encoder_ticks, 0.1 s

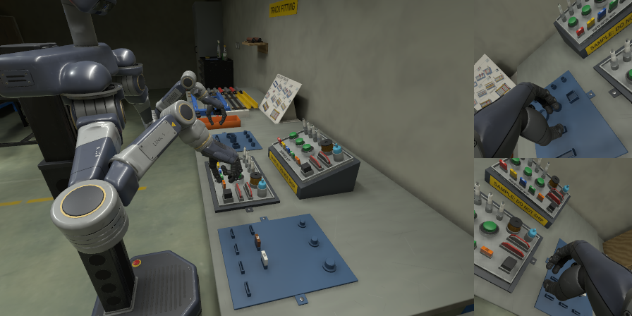R joints 78 74 -87 136 50 -82 55, 381 -228 146, 0 0 -100, 100 -1 0, 17, tips 15 31 124, 24 63 125, 6 63 125, -10 40 66, -22 39 60. L joints 74 41 -60 121 39 -96 14, 432 301 136, 0 0 -100, -100 0 0, 27, tips 15 -26 124, 24 -68 126, 6 -68 125, -10 -40 66, -21 -39 59. Torso joints 601. Base. Camera 287 -843 544, 19 86 -47, 98 -22 -1
2936,2887,1055,3594,2613,1113,2676,17,15,31,124,24,63,125,6,63,125,-10,40,66,-22,39,60,2885,2515,1363,3428,2495,954,2202,27,15,-26,124,24,-68,126,6,-68,125,-10,-40,66,-21,-39,59,601,0,0,2048

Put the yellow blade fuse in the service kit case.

done
